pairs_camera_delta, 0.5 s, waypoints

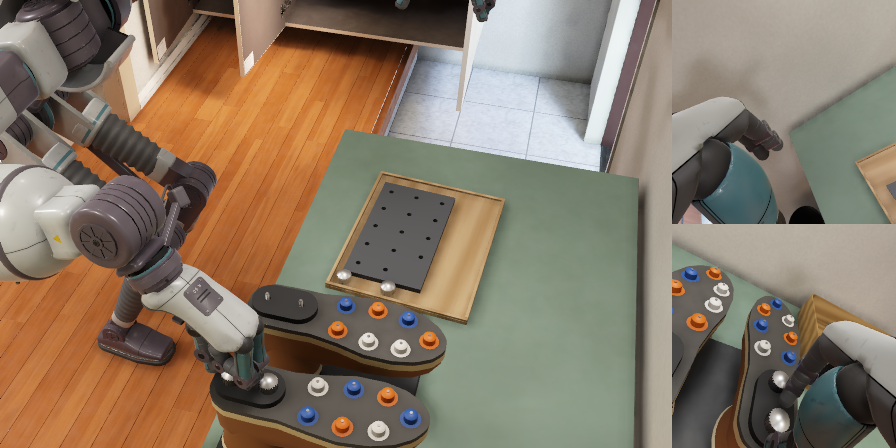R -136 187 1045, 0 73 68, 86 35 -37, 17, tips 21 32 154, 23 84 155, 9 54 93. L 187 -384 1432, 0 73 69, -97 -18 19, 119, tips 22 14 152, 30 -130 154, 6 -130 154. Base. Camera 1052, 0 -73 -69

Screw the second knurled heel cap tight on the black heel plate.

R: position x=+2 y=-1 z=+0 rotation rx=+0.1 ry=-22.4 rz=-22.0 grip=-1 thumb thumb_x=+0 thumb_y=+0 thumb_z=-1 index index_x=+0 index_y=-2 index_z=-1 middle middle_x=+0 middle_y=+0 middle_z=+1 | L: position x=+0 y=+0 z=+0 | base forward=+1 left=+0 turn_left=+0.0
